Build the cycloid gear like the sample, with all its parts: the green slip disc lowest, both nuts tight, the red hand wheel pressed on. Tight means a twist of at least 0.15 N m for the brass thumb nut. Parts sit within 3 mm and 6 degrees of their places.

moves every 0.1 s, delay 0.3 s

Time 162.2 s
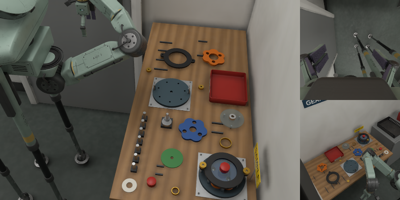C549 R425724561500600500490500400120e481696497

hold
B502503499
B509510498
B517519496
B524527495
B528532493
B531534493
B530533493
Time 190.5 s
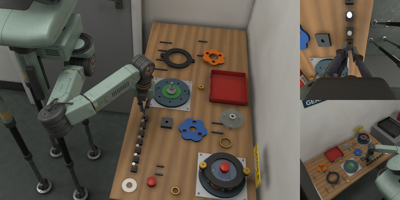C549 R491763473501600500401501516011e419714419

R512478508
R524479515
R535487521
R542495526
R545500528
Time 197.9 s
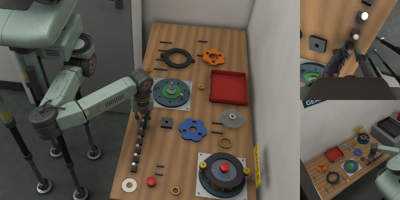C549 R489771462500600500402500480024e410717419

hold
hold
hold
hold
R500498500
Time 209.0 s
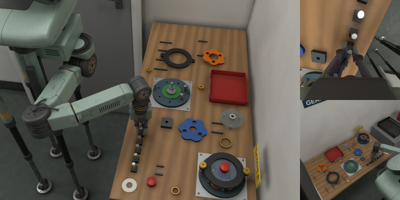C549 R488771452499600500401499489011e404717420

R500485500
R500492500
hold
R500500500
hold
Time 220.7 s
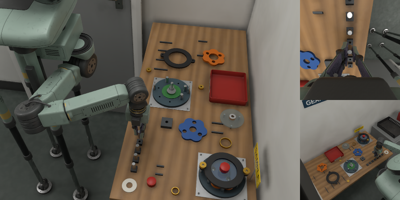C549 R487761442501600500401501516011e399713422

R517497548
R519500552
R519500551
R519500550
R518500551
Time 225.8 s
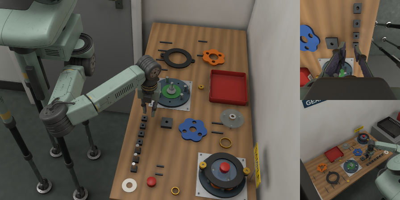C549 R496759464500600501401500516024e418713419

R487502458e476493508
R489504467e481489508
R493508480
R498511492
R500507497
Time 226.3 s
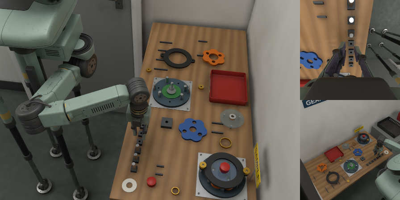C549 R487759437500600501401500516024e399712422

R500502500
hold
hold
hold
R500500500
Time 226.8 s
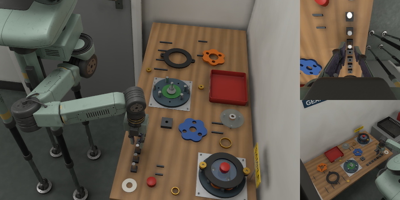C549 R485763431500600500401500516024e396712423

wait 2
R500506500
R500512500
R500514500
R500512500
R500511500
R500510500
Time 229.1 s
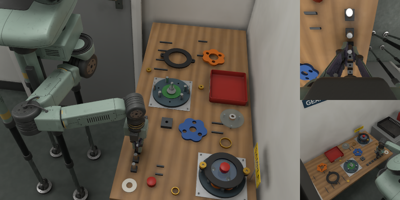C549 R485771431501600500401501516011e395716423

R500489500
R500495500
hold
hold
R500491500
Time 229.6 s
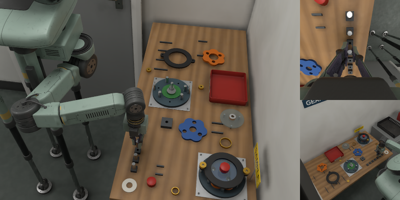C549 R485764431501600500401501516011e395713423

R500479501
R502468508500501501500
R505464518500502501500
R509475533500504500500
R513489547500505500500
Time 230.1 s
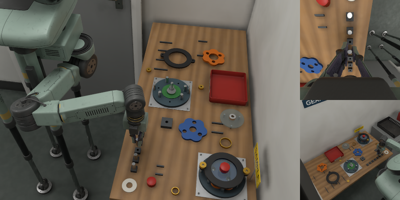C549 R485759431501600500401501516011e395711424

R514498552500506500500
R515500554501506500500
R515500554501507500500
R514500554501507500500e539492498
R514501554501506500500e547505494
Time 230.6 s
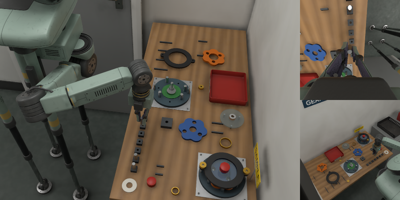C549 R490748451500600499403500523011e405700424

R515501553501506499500e551505497
R515500553501506500500e554502502
R514500554501506500500e556499508
R514501554501506500500e558500512
R514501554501507500500e558499517
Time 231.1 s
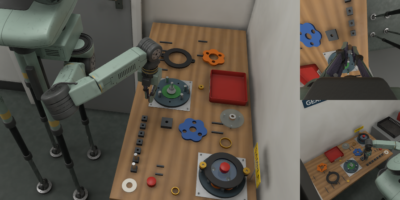C549 R498748481500600499406500535011e428696424

R514502549501506499500e554504519
R512505542500505499500e548509519
R507516527
R503527513501501500500
R501532504
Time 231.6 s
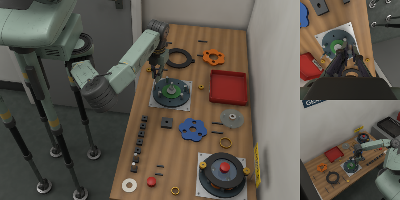C549 R505749510500600500411500546011e459696432

R500532500
R501524499
R500516500
R500508500
hold
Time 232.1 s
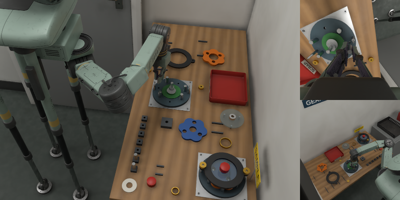C549 R507764517499600500412499548011e469703435

hold
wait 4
R500501500
R500503500
R500504500
R500504500
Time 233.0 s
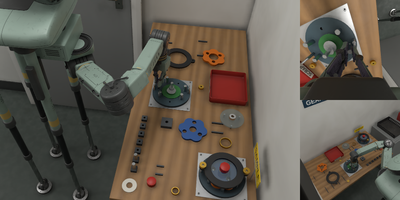C549 R507767517500600500412500548011e470703435

R500505500
R500506500
R500505500
R500503500
hold
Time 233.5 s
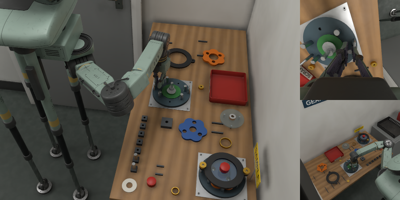C549 R507770517500600500412500548011e470705435

hold
hold
R500500500500501500514
R500500500500501500508
hold
hold
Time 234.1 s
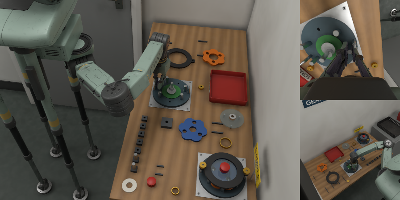C549 R507771517500600500412500548011e470705435

hold
hold
R500492500
R500481499
R501468498
R504461495500499500540
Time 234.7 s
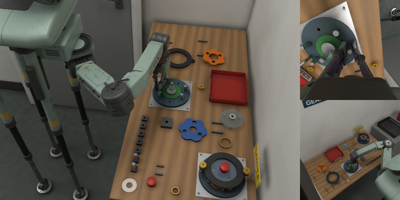C549 R507771517500600500413500549019e470705435

R515467484500497500540
R526480471500496500540
R533491463500495500539
R535498462500495500500
R536500461499495500500
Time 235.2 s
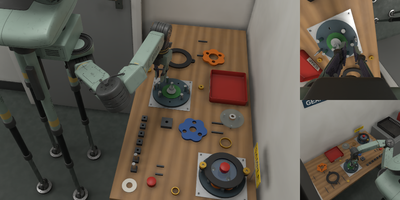C549 R510755514500600500412500547023e467700434

R535500461499495500500
R535501460499495500500
R535501461499495499500
R536501461499494499500
R536500461499494499500
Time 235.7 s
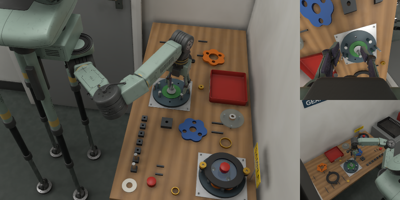C549 R529752494499600501408499539062e465705431

R535500461499495499500
R535501461499495499500
R536501461499495499500
R536501461499495499500
R535500462499495499500
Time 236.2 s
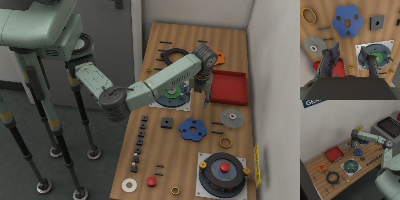C549 R548752472499600501404499529062e469708433

R535501462499495499500
R532505467499495499500
R528510471499496499500
R519518481499497499500
R511526488
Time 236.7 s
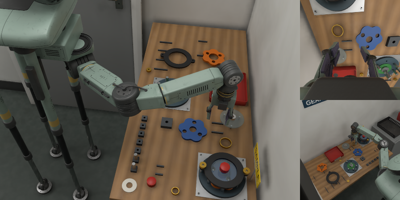C549 R567752451499600501402499520062e480710440

R505529495
R502529499
R501522501
R500515500
R500507499
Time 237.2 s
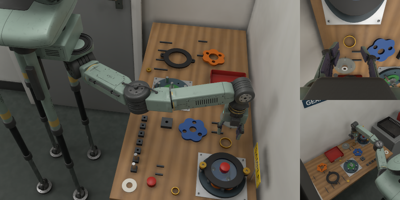C549 R576763442499600501401499515062e487716445

hold
hold
R500500501
hold
hold
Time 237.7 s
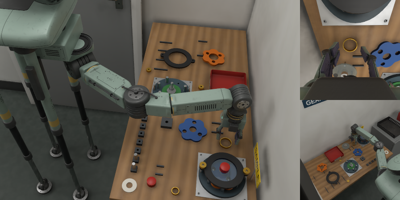C549 R576770442500600500401500516062e487719444

hold
R500509500
R500517500500499500500
R500519500
R500514500
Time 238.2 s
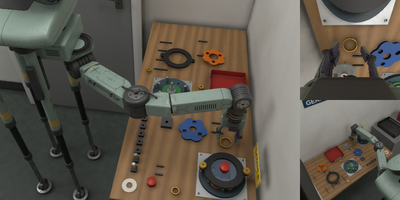C549 R576771442500600500401500515062e486719444

R499509500
hold
R500500500
hold
R500500500500500500475
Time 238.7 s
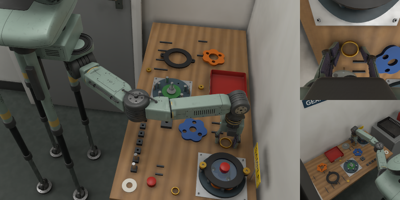C549 R576778442500600500401500515062e486723443

hold
hold
hold
hold
hold
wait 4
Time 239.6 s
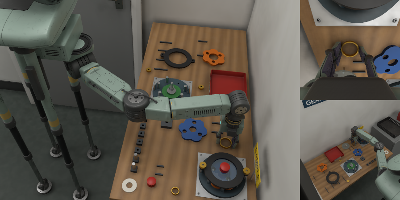C549 R576778442500600500401500515049e486723443

hold
hold
R500495500
R500487500
R500482501
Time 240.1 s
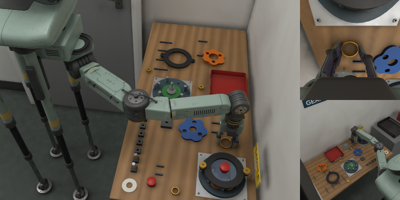C549 R576778442500600500401500515048e486723443

R500484501
R500489500
R500495500
hold
hold
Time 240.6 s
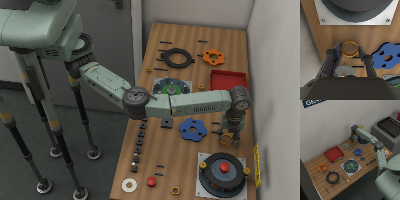C549 R576772442500600500401500515048e486720443

hold
R500491499
R500481500
R499469502
R496462506
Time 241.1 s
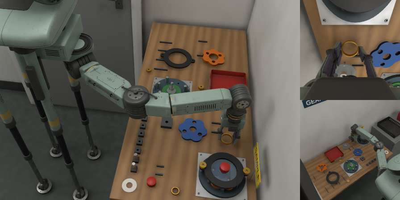C549 R576771442500600500401500515048e486719444

R486468518
R476478530
R471491537
R469497540
R468500541
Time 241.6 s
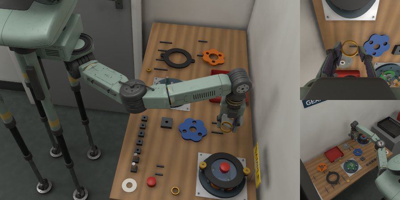C549 R572754448501600500401501515048e484711444

R468501542
R469501541e489502492
R469501541
R468501541
R469500541
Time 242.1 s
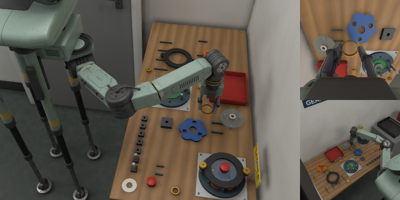C549 R553753471501600499401501515048e472709434

R469500542
R469501542
R468500542
R469500541
R472504537
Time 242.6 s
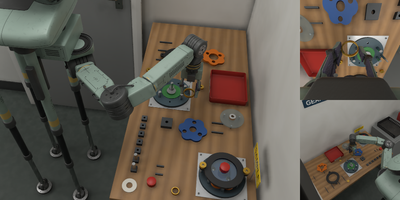C549 R537753491501600499401501515048e470708433

R477508530
R487517518
R495526508
R499529502
R499526500
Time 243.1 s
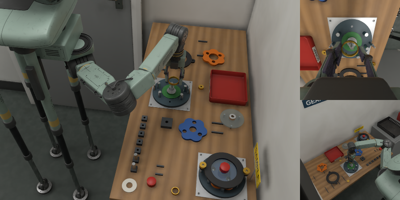C549 R522757510500600499401500515048e472706436

R499520499
R500513499
R500506499
hold
hold
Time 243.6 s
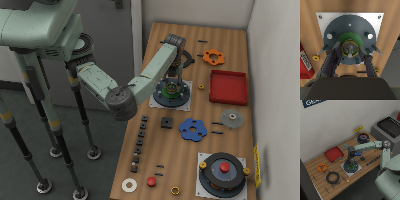C549 R522769511500600500401500515048e473711435

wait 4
R500501499
R500503498
R500504499
R500504500
R500505500
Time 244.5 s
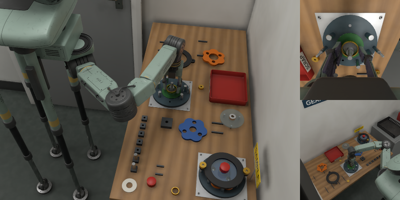C549 R522770510500600500401500515048e473712434

R500506500
R500505500
R500503500
hold
hold
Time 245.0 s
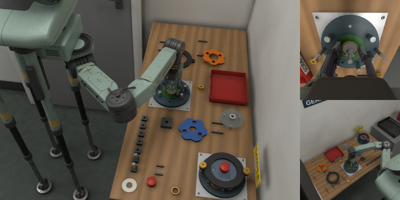C549 R522773510500600500401500515048e473713434

hold
R500500500500501500514
R500500500500501500508
hold
hold
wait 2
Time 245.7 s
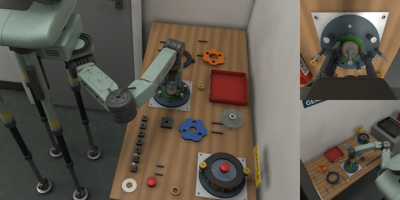C549 R522773510500600500401500515048e473713434

hold
hold
hold
hold
R500491500
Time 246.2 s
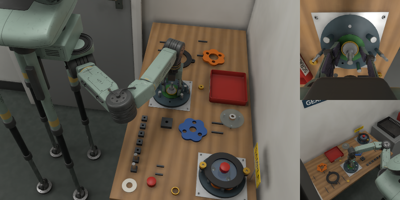C549 R522773510500600500401500515056e473713434

R500481500
R500468500
R502459502
R512462513
R523472525500499500540
R531486533499499500540
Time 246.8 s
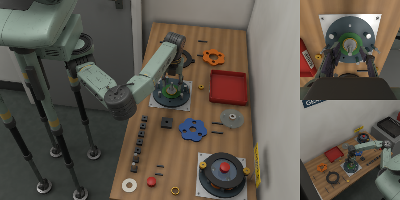C549 R522763510500600500401500516056e472709435

R535496537499500500540
R536500539500500500540
R537501540501500500540
R536501539500500499540
R537501539500499499533
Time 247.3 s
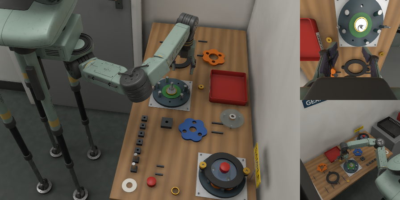C549 R536752526499600499401500515074e486702449

R537500539
R536501539
R536501539
R537501539
R537502538500500498500
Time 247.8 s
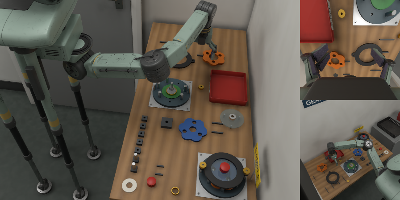C549 R558752550498600500401499514120e504703479

R535503537
R529509531
R522517523
R514525513
R507531506
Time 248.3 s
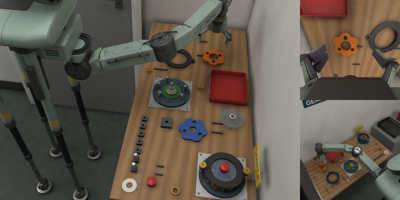C549 R575753569499600500401499514120e510706505

R503533501
R501531500
R501523500
R500516500
R500508500
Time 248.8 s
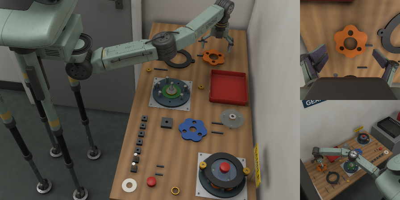C549 R580768574500600500401500514120e512714515

hold
hold
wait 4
R500504500501500502500
R500508499501500505500
R500510499501500506500
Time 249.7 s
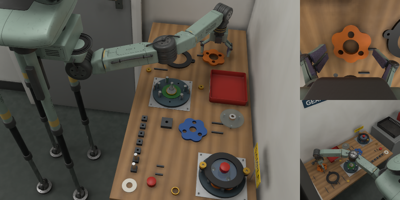C549 R580773574500600500401500514120e512717514

R499510500501500505500
R499511500500500503500
R499510500
R500506500
hold
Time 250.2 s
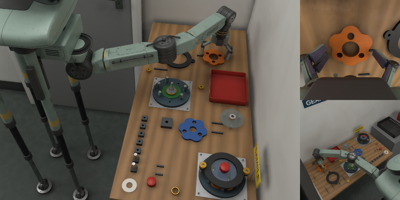C549 R580777574493600501401492514120e513721518

R500500500
R500500500500500500480
R500500500
hold
hold
hold
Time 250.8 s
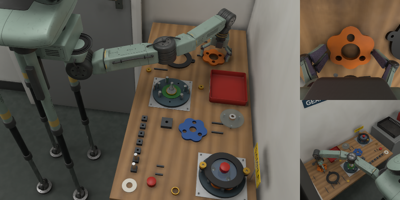C549 R580780573492600501401492514119e513722518

hold
hold
hold
R500499500
R500492500500500497500
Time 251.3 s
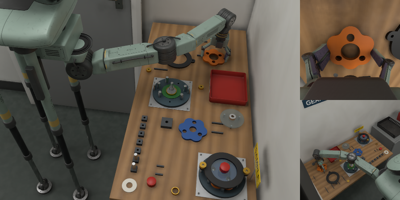C549 R580780574492600501401492514111e513722518

R500484500500500495500
R500481500500500494500
R500485500499500496500
R501492500
hold
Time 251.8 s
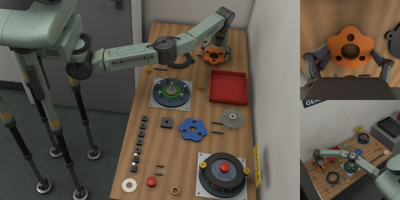C549 R580777574496600501401496514110e513720515

R500500500
R500500500500500499500
hold
hold
R500490500
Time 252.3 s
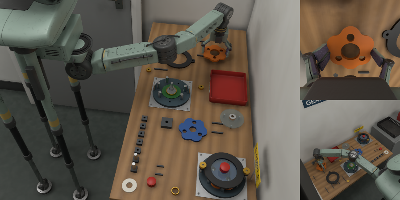C549 R580773574499600500401499514110e512717514

R499479499
R497466497500502500500
R494459493500505500500
R486469485500510501500
R479486478500515501500
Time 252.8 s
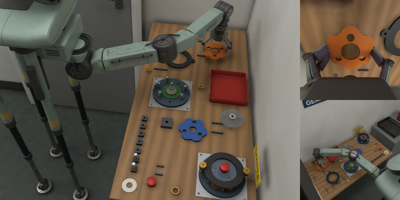C549 R580769573500600500401500514110e512715513

R476496474500518501500
R475499474500519501500
R476500475500519501500
R476501474500518501500
R476500474500518501500
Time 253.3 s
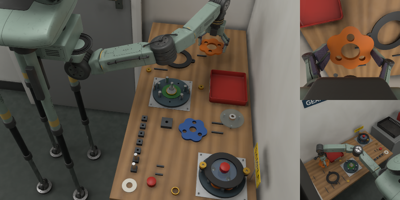C549 R571756564501600500407501536110e510706499

R476500475500519501500
R476500475500518501500
R476501474500519501500
R476500474501519501500
R476499474500518501500
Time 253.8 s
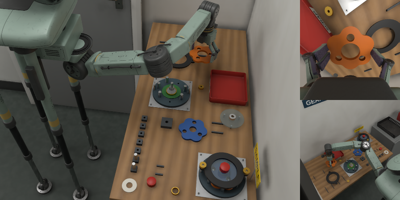C549 R558756550501600500425501566110e504702478

R476500474500518501500
R476501475500518501500e481498473
R476500474500519501500e482507471
R476499474500519501500e482510472
R476500474500519501500
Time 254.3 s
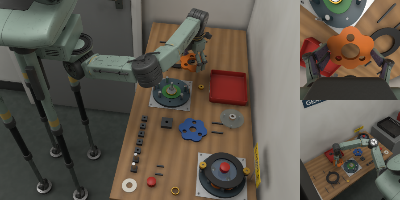C549 R545756536501600500452500588110e494698461

R476500474500518501500
R476500474500518501500
R476500475500518501500
R478502477500517501500
R482507480499514500500
